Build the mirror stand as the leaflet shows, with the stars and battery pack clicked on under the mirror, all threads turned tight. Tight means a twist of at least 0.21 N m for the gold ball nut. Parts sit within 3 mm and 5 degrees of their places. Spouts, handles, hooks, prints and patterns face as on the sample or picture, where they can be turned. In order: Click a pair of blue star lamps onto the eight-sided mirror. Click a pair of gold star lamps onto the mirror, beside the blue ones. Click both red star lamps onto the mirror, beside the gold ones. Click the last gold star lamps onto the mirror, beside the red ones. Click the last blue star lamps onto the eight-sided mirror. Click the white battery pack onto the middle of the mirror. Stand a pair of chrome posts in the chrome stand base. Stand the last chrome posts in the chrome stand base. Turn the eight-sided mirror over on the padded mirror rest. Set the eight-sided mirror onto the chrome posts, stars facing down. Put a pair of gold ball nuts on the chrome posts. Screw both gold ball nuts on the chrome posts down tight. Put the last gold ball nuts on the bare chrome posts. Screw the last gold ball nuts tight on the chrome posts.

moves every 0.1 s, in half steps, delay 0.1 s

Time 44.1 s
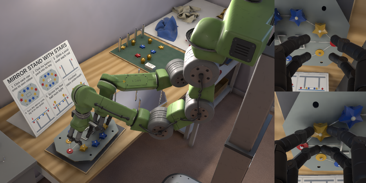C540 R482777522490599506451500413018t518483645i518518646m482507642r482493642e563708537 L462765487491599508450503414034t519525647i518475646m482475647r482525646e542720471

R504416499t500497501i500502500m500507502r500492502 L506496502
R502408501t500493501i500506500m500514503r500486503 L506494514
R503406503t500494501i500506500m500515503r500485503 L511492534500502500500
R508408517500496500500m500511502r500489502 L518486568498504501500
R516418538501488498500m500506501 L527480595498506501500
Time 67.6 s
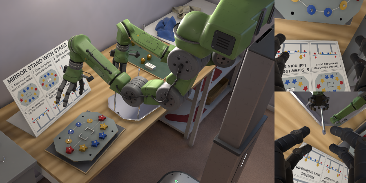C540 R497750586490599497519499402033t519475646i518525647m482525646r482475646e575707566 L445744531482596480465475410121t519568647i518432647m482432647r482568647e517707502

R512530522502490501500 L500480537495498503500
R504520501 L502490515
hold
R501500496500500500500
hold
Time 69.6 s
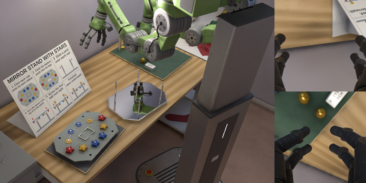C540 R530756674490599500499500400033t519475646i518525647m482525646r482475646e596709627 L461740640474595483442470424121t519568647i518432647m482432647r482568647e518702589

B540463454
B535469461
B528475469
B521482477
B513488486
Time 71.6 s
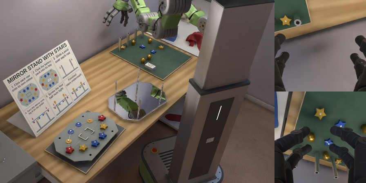C540 R560756717490599502480500402033t519475646i518525647m482525646r482475646e615710658 L485740696471595488429470437121t519568647i518432647m482432647r482568647e532703636

Re496510505 L501498498e496506507
Re496508505 Le496504505
R502500499e496504505 Le496502505
Re497502503 Le497502503
hold
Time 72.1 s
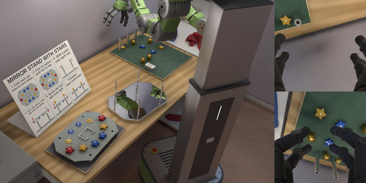C540 R560756717490599502481500402033t519475646i518525647m482525646r482475646e614713659 L485740696472595488429470437121t519568647i518432647m482432647r482568647e531705636

hold
Re497500503 Le499500504
hold
hold
Re497500503 Le497500503
L502500499
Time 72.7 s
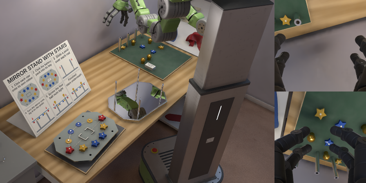C540 R560756717490599502480500402033t519475646i518525647m482525646r482475646e614714659 L485740696471595488429470437121t519568647i518432647m482432647r482568647e531705636

hold
hold
hold
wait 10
R501512498 L498508506
R501532498 L491522516
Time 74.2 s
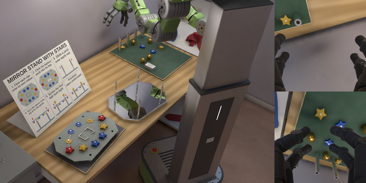C540 R560756717490599502481500402033t519475646i518525647m482525646r482475646e614714659 L485740696471595488429470437121t519568647i518432647m482432647r482568647e531706636

R502556499 L484542529
R500572500 L481552538
R501564498 L484546533
R501542498 L490530522
R503518497 L495514509
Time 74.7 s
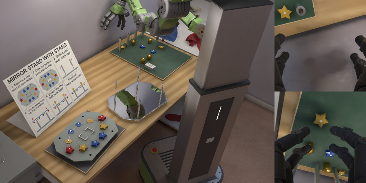C540 R559772717490600501480500402033t519475646i518525647m482525646r482475646e615719657 L480752705472595487429470437121t519568647i518432647m482432647r482568647e528707643

hold
R503498497 L501498496502500501500
hold
L502500499
L503512497500496500500
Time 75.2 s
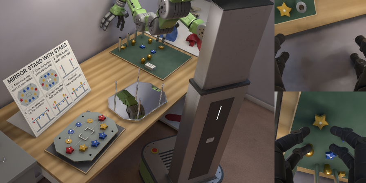C540 R559773717490599502481500402033t519475646i518525647m482525646r482475646e616720657 L480752705472595488429470436121t519568647i518432647m482432647r482568647e528707643

L504528493500492500500
L507550490502488501500
L508568488502488501500
L505574489500492500500
L504570495500496500500
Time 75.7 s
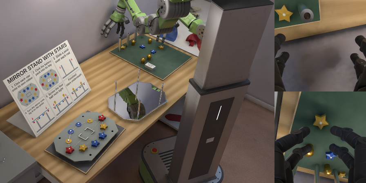C540 R559773717490599502481500402033t519475646i518525647m482525646r482475646e616720657 L481767703473595485435470430121t519568647i518432647m482432647r482568647e529711641

L502562499502498501500
L502552499
L503538497
L504524495
L507512490
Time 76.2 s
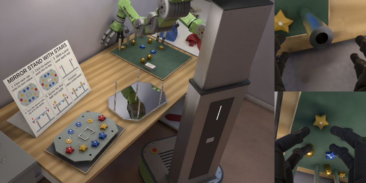C540 R559773717490599502481500402033t519475646i518525647m482525646r482475646e616720657 L481780703473595485435471430121t519568647i518432647m482432647r482568647e529712641

L510502486
L513498483
L517498478
L520498474
L520498474
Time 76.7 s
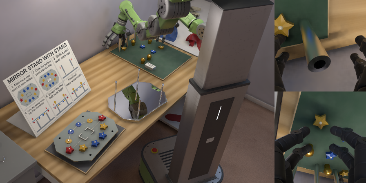C540 R559773717490599502481500402033t519475646i518525647m482525646r482475646e616720657 L485781698473595486435471429121t519568647i518432647m482432647r482568647e532718636

L522498473
L522498473
L522500473
L520500472
L520498472
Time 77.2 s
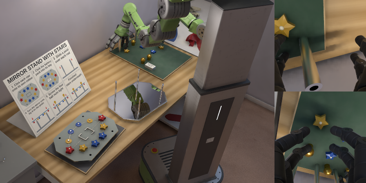C540 R559773717490599502481500402033t519475646i518525647m482525646r482475646e616720657 L490781692473595486435471430121t519568647i518432647m482432647r482568647e535722630

L520498474
L519498478
L516496482
L507486490
L503472497t500496500i500502500m500503500r500498500
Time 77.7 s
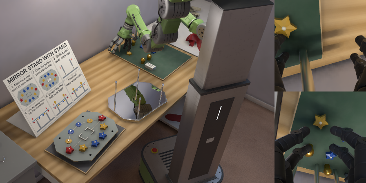C540 R559773717490599502481500402033t519475646i518525647m482525646r482475646e616720657 L494780687473595486435471430121t519568647i518432647m482432647r482568647e539726624

L509460490t500491500i500507500m500508500r500492500
L518460480500496500500t500488500i500511500m500512500r500489500
L525472484505490497500t500491500i500510500m500511500r500489500
L526486495510484493500t500494500i500510499m500511500r500490499
L526496503513480491500t500496500i500510500m500512500r500489500
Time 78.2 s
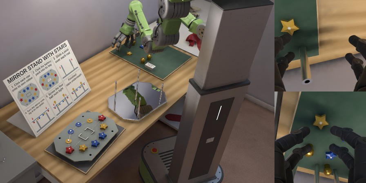C540 R560773717490599502481500402033t519475646i518525647m482525646r482475646e616720657 L498772684475596488438474426098t519556647i518443647m482444647r482557647e540726621

L526498510513476491500t500496500i500511500m500512500r500489500
L527500514513476489500t500494500i500512500m500512500r500488500
L525500513515476490500t500492500i500511500m500512500r500488500
L526500511515476490500t500492500i500511500m500512500r500488500
L526500510515476490500t500492500i500512500m500512500r500488500
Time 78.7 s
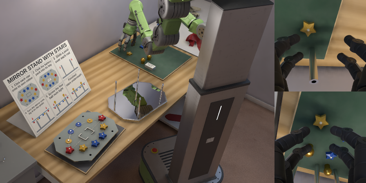C540 R559773717490599502481500402033t519475646i518525647m482525646r482475646e616720657 L505772688485599496455489412073t519547647i518459647m482462647r482540647e540727620

L522500510513480491500t500492500i500512500m500512500r500488500
L516500509510486494500t500490500i500511500m500505500r500495500
L511498505507492498500t500488500i500506500m500505500r500495500
Lt500488500i500504500r500496500
Lt500497499i500507498m500507498r500493498
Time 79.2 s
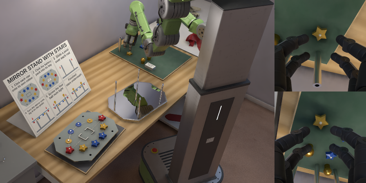C540 R559773717490599502481500402033t519475646i518525647m482525646r482475646e616720657 L510772691490599503467500406041t519530647i518473647m482474647r482527647e541729618

Lt500488496i500521493m500520493r500478493
R501500498 L501500498t500499500i500502500m500501500r500499500
R501514498 L498508499500508500500t500487497i500513496m500513496r500487496
R501530498 L498516501500518500500t500502502i500489503m500489503r500511503
R501542496 L495522503501528498500
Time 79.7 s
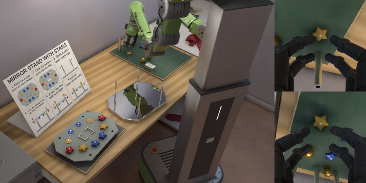C540 R559776717490600502480500402033t519475646i518525647m482525646r482475646e616720657 L509774691490599504461500408018t519520644i518486644m482486644r482514644e541729618

R501548496 L493528504501534498500m500489503
R501544498 L493536502500532500500
R501532498t500502500i500497500m500498500r500502500 L496542501500524500500
R502516499502498501500t500508500i500492500m500492500r500508500 L500538500500512500500
R502506499t500512500i500488500m500488500r500511500 L500530500
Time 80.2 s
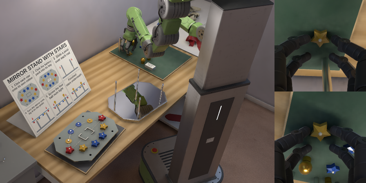C540 R559786716490600502481500402031t519476646i518524647m482524646r482476646e616722657 L508783692493600505441500419034t519525647i518475646m482475646r482525646e540730617

Rt500508500i500492500m500492500r500508500 L501516498
Rt500507497i500486496m500488496r500511496 L501504498502500501500
Rt500517491i500471486m500476487r500524488
Rt500527484i500458474m500465477r500535477 Lt500497500i500502500m500503500r500498500
Rt500528484i500459474m500471480r500530480 L502500499t500492500i500508500m500508500r500493500
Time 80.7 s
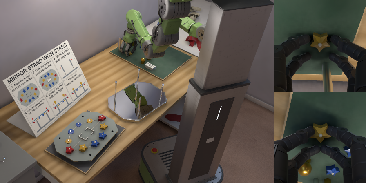C540 R559786716490600502481500402016t519485646i518517646m482505642r482494642e616722657 L508786692493600506441500420034t519525647i518475646m482475646r482525646e541730616

Rt500529484i500458474m500472482 Lt500488500i500511500m500512500r500489500
Rr500528482 L502502499t500488499i500511500r500489500
Lt500488496i500516495m500516494r500484495
Lt500477489i500530484m500529484r500472485
Lt500469482i500541472m500536474r500464475
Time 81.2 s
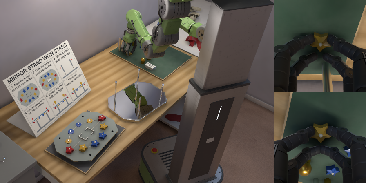C540 R559786716490599502481500402015t519486645i518517646m482505641r482495641e616722656 L508786692492600506441500420018t519517647i518484647m482492644r482509644e541730617

Lt500471483i500540473m500528480r500472480
Lt499469483i500541474m500529481r500471481
hold
hold
R502484499 L500486500
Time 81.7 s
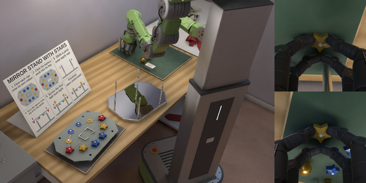C540 R559786716490599502481500402015t519486645i518517646m482505642r482495641e616722656 L508786692493600506441500420016t518516646i518485646m482496642r482506642e541730616

R499468496500502500500 L499468498
R489448488500506500500 L493444490500504500500
R471436477500512500500 L482428476500508500500
R447444458500524500500 L459428455500512500500
R426460439500534500500 L439434435500518500500
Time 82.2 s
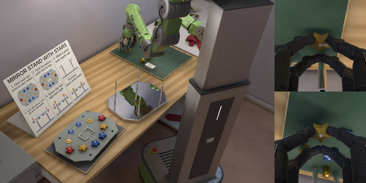C540 R553774712490599503471500404015t519486645i518517646m482505642r482495642e613720655 L503772687493599507436501423016t518516646i518484646m482496642r482506642e539729615

R413470432500538500500 L431442427500522500500
R409472433498540499500 L428444423498524501500
R411474433498540499500 L428444423498524501500
R415474432500540500500 L430446426498522501500
R413474432499540502500e467488491 L433448429498522501500e476464483
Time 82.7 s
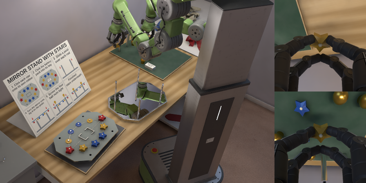C540 R529767694493600506439501421015t519486645i518517646m482505642r482495642e599716650 L484758667494599508422500438016t518516646i518484646m482496642r482506642e534726608

R415474432499540502500e469494491 L440450433498520499500e480452482
R419474435500538500500 L456462448498514499500e485456485
R425476441500536500500e460468493 L474476468499508502500e492470491
R444480457499526502500 L487488486499504502500
R468490474500516500500 L499496496
